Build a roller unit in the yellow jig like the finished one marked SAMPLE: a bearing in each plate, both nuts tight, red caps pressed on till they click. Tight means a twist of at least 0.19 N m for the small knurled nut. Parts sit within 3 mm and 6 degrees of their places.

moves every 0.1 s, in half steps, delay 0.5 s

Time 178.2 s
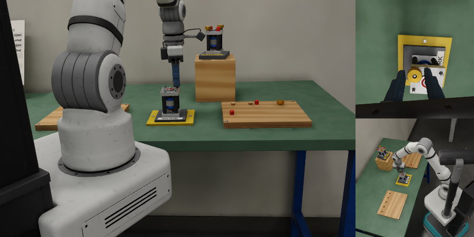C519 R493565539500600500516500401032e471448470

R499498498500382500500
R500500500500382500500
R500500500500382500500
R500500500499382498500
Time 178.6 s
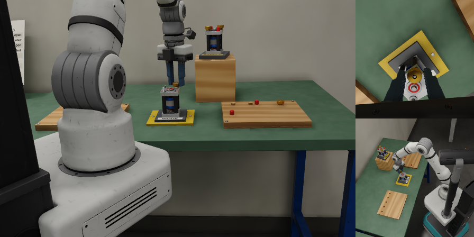C519 R493566539500600500591500459032e471448470

R500500500499380498500
R500500500500380500500
R500500500498382501500
R500498500500382500500
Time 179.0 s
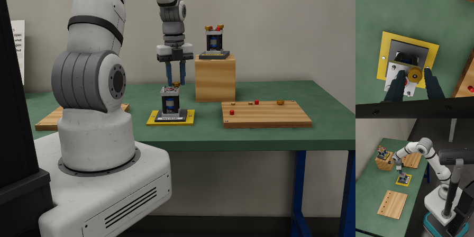C519 R493565539500600501590500544032e471448470

R500500500500384500500
R499500498500402500500
R500500500500428500468
R500500500500460500500
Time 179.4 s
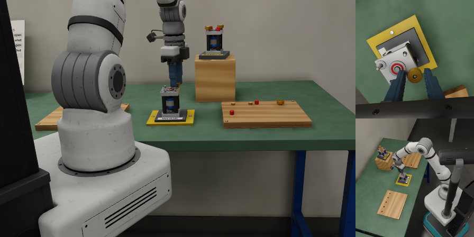C519 R493566539500600500534500594032e471448470

hold
hold
R500500500500504500500
R500500500500524500500
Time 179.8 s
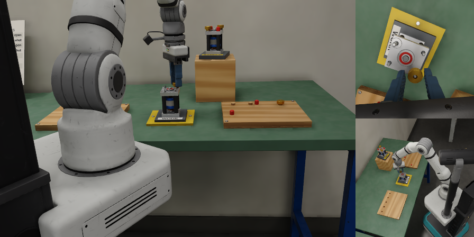C519 R493565539500600500454500589032e471448470

R500500500500550500500
R500500500500578500500
R500500500500598500500
R500500500500608500500
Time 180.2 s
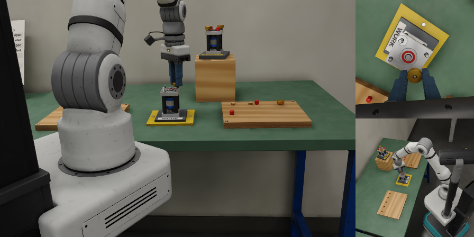C519 R493565539500600500449500586024e471448470

R500500500500610500500
R500500500502608499500
R500500500502608499500
R500500500500608500500
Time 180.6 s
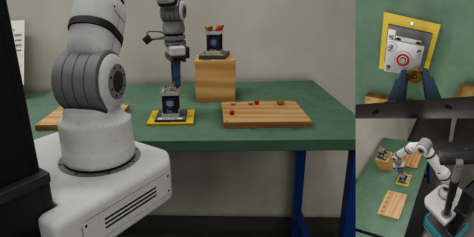C519 R493566539500600500490500599024e471448470

R500500500500610500500
R500500500502610499500
R500500500502608499500
R500500500500608500500
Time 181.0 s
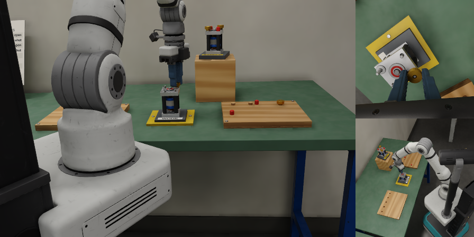C519 R493566539500600500564500577024e471448470

R499500498500608500500
R499500498500608500500
R499500498500610500500
R499500498500610500500
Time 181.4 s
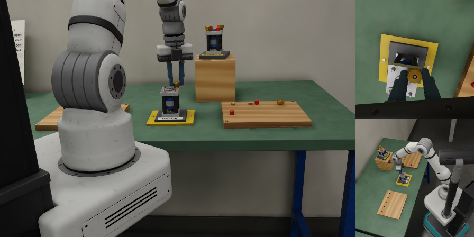C519 R493566539500600500600500497024e471448470

R499500498500608500500
R499500498500600500500
R499500498500590500500
R499500498500574500500
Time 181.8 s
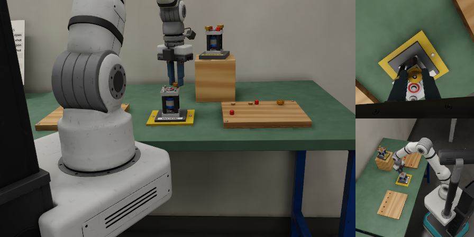C519 R493566539500600500574500433024e471448470

R500500500500560500500
R502500499500546500500
R502500499500534500500
R499500498500520500500
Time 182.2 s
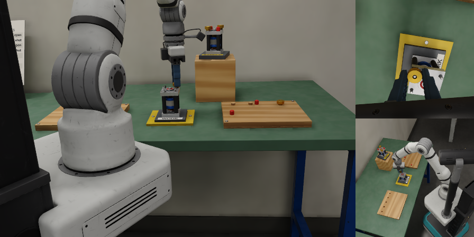C519 R493566539500600500508500400024e471448470

hold
hold
R499500498500520500500
R499500498500538500500
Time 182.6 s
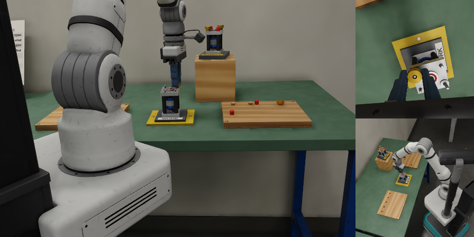C519 R493566539500600500466500406023e471448470

R500500500500546500500
R500500500500546500500
R499500498500540500500
R500500500500530500500
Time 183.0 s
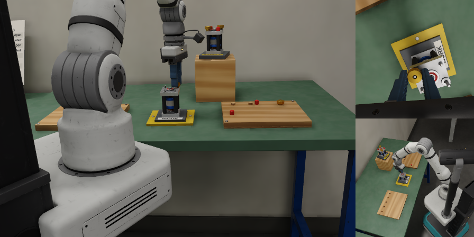C519 R493566539500600500462500408024e471448470

R500500500500520500500
R500500500500512500500
hold
hold
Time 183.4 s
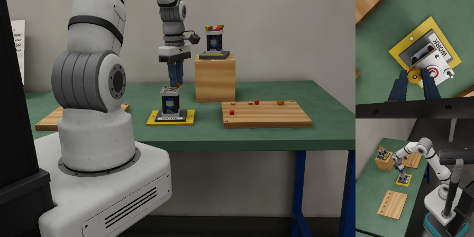C519 R493566539500600500432500426024e471448470

R500500500500524500500
R499500498500544500500
R499500498500544500500
R500500500500532500500
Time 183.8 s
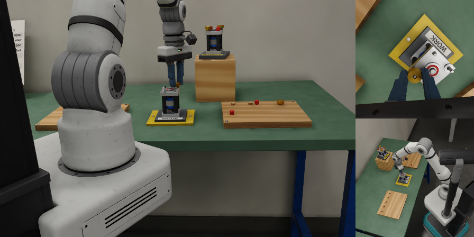C519 R493566539500600500426500433024e471448470

R500500500500520500500
R500500500500512500500
hold
R500500500500504500500
